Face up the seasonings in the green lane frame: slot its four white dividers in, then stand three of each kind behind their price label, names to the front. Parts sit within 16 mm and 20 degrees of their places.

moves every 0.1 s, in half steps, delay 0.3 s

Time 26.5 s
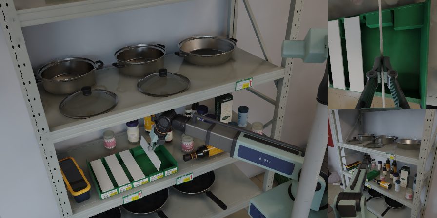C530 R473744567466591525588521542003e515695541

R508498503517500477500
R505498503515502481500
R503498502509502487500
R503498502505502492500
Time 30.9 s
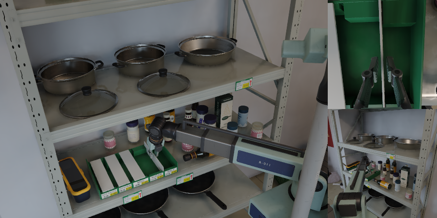C530 R475754568485594531590500543024e506702539

R500468500
R497448498497500505504
R491440496494500513500
R485448493489500524500
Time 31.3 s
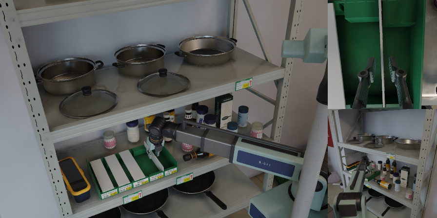C530 R475752568485594531590500543030e506701539

R479468492486500534500
R476488489482500539500
R474498488480500542500
R474504488480500542504
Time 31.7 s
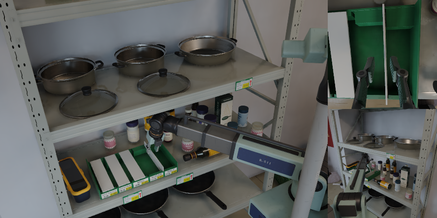C530 R473745567474593526590513543031e509694541

R474504488479500544500
R474504488479500544505
R476504489479500544500
R476504489479500544500
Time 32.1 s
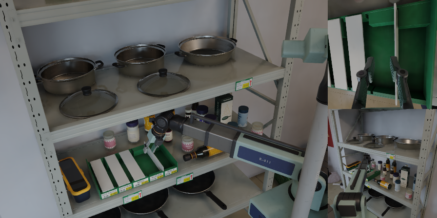C530 R469745565454587516584537540036e516697543

R477504488479500544500
R477504488479500544503
R476504489479500544500
R474506488480500542500
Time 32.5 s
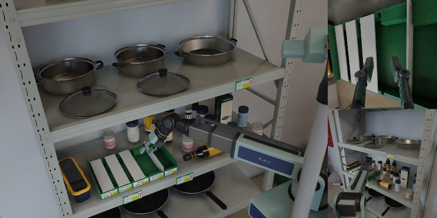C530 R465746563436576507573559535039e522702546

R471516486481500540500
R468526487485500535500
R468538487489500524500
R473538487493500515500
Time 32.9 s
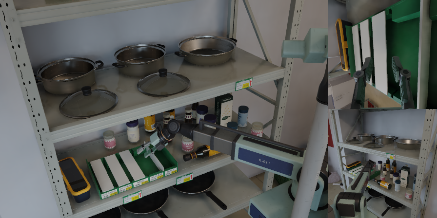C530 R462747561422563501560574529039e527710547

R482528491
hold
hold
hold
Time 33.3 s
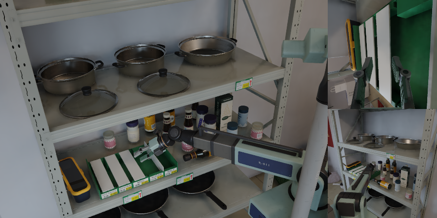C530 R457752559416554498552582525039e526719547

hold
R489508495
R479516492
R469524485
R466526483
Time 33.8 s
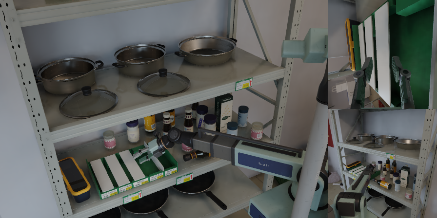C530 R457753559416554498551582524039e526720547

R466516483
R469502485
R474486488
R482478491
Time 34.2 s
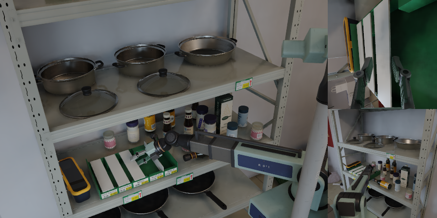C530 R452756557416554498552582525039e521723545

R487482494
R493488496
hold
R500498500500500500461
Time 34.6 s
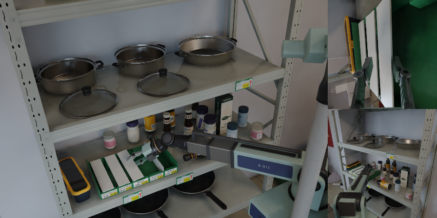C530 R449754555416554498552582525039e518721544

hold
hold
hold
hold
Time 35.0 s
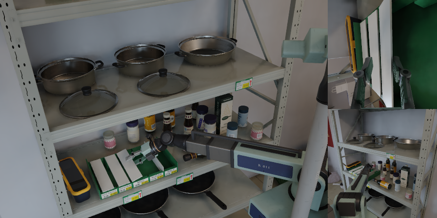C530 R448753555416554498552582524039e518721544

hold
hold
hold
hold
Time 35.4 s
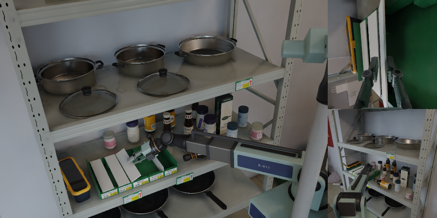C530 R448753555416554498551582524003e518720544

hold
R503492502505500492500
R508484503508500484500
R511476505513500475500
R513472506514498471500
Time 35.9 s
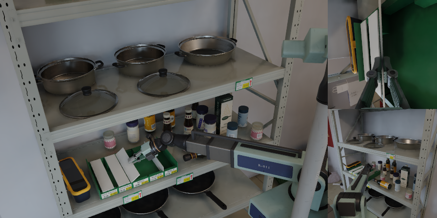C530 R448753555416554498552582524003e518720544

R513474506515500469500
R512476508515500469500
R513480506515500469500
R513484506516500468500
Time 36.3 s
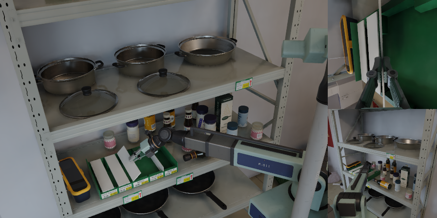C530 R450749556425566502564571530003e515712543

R513484506516500468500
R512484508516502468500
R512486508516502468500
R510486506516500468500
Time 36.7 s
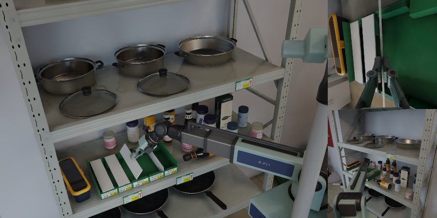C530 R452746557437577508574557536003e511704541

R511488505516500468500
R511490505518500469500
R511492505518502471500
R509494504518502471500
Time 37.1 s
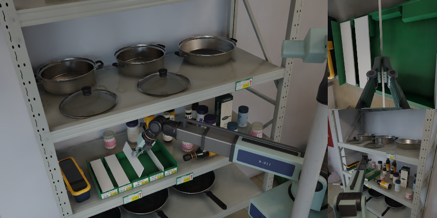C530 R453745557449585514582542539003e505698539

R509496504519502470500
R511496505521502471500
R511496505521502471500
R509498504520500472500
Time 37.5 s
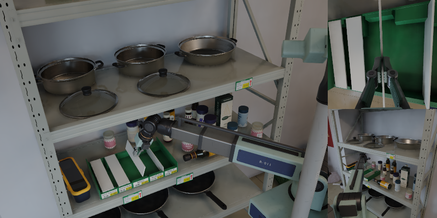C530 R455744558463590523587525542003e499695536

R509498504519500474500
R506498502516500479500
R504498500510502485500
R502498501505502492500
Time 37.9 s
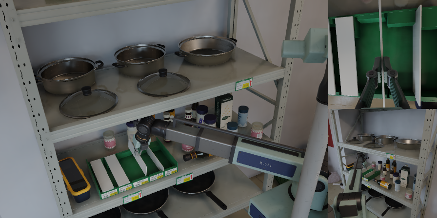C530 R457743559477592533590508543003e493694532

hold
hold
hold
hold
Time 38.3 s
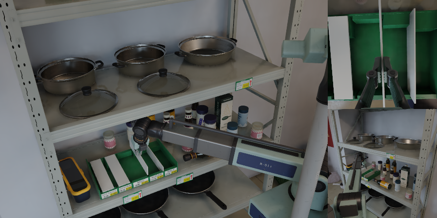C530 R457743559483591537590500543003e490693530

R500504500
R503510499
R503514499
R503516499
R501514498
R502514497
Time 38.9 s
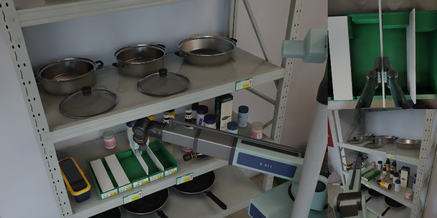C530 R457744559483591537590500543003e491694530

R502514494
R503514492
R502514494
R502514497
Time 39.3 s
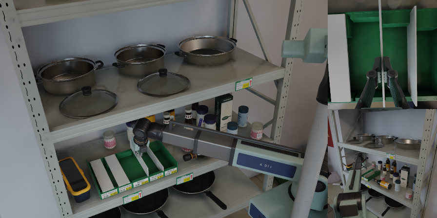C530 R458746559483591537590500543003e491696529

R501514498496498500500
R500514500
R500516500492500497500
R500516500493500496500
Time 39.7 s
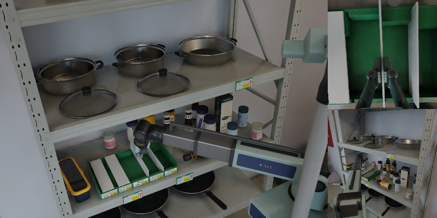C530 R458748558483591537590500543003e491698529

R499516502493500496500
R499516502493500496500
R499516502
R499516502494500498500
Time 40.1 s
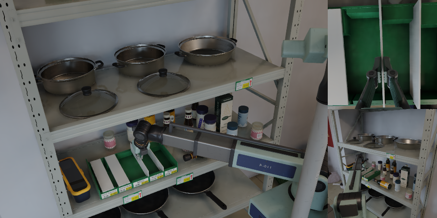C530 R458751559484593534590500543003e490699531

R499516502
R499516502
R499516502
R499516502
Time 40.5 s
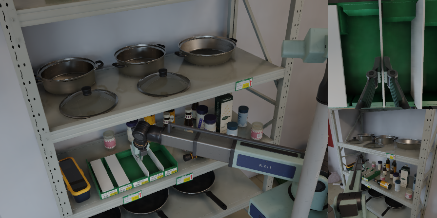C530 R457753559485594532590500543003e489701532

hold
R500500500
hold
hold
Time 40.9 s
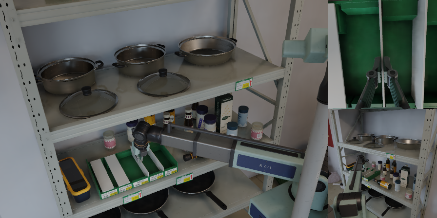C530 R457754559485594531590501543003e489702533

hold
hold
hold
R500502500501500498518
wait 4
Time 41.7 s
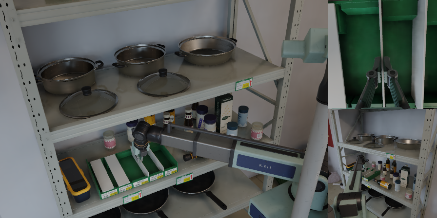C530 R457754559485594531590500543003e489701533

hold
R500486500500500500503
R500466500
R496446500497500505504
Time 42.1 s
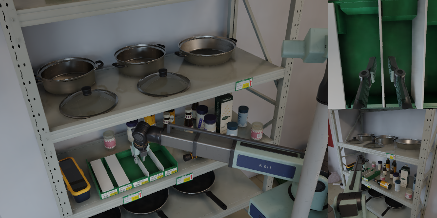C530 R457754559486594531590500543024e489702533

R491440496493500515500
R483450494488500526500
R479470492483500534500
R476490489481500538500
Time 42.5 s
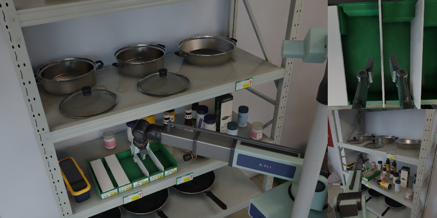C530 R457749559485594531590501543031e490696533

R476500489480500542500
R474504488480500542504
R475506487479500544500
R475506487479500544505
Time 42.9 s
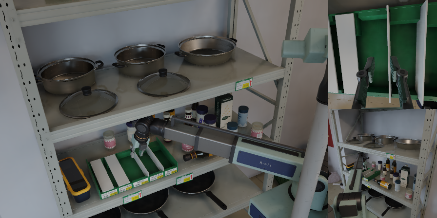C530 R454744558469592523589519542031e495694536

R476506489479500544500
R476504489479500544500
R476504489479500544500
R476504489479500544503
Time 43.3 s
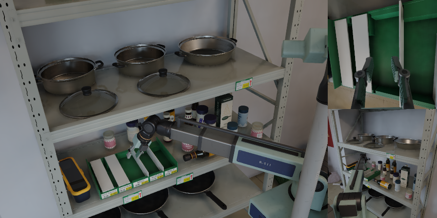C530 R450745556449585513582543539036e503699538

R478502490480500542500
R474508488480500542500
R471516486481500540500
R469528485485500535500
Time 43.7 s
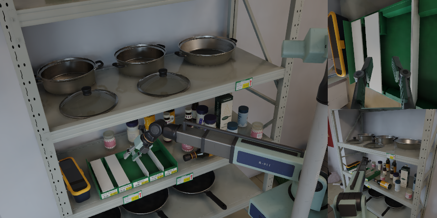C530 R446746554431573505570564533039e509706541

R469540485
R476538489494500513500
R484528492
hold
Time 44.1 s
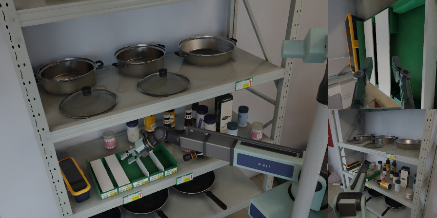C530 R442748552418557498555579526039e511716541

hold
hold
hold
R489506495
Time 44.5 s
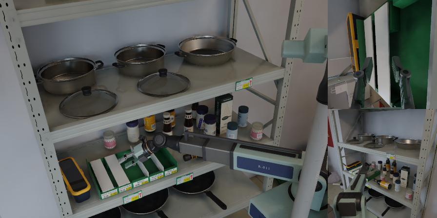C530 R440753551416554498552582525039e510720541

R478514490
R468522487
R465524485
R466514486
R469502485
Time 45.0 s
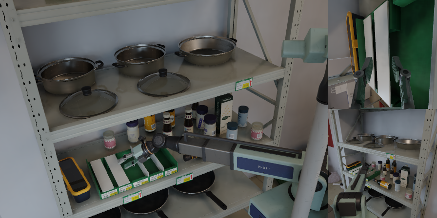C530 R438754550416554497552582525039e507721540

R474488488
R480480490
R488482492
R495488497
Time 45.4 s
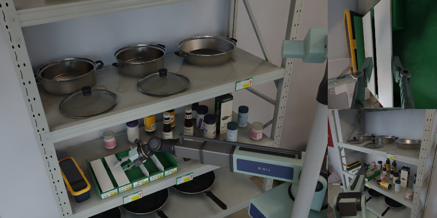C530 R432756548416554497552582525039e503722539

hold
R500498500500500500461
hold
hold
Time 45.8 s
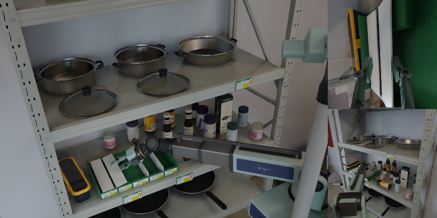C530 R431753547416555497552582525039e501720538

hold
hold
hold
hold
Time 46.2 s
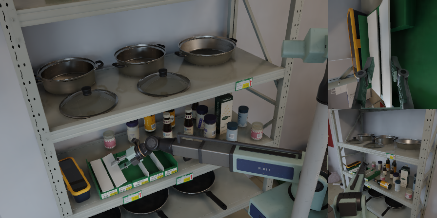C530 R431753547416555497552582525012e501720538

hold
R502492501504500493500
R505484503507500485500
R507474504511500479500
R509472504513500473500
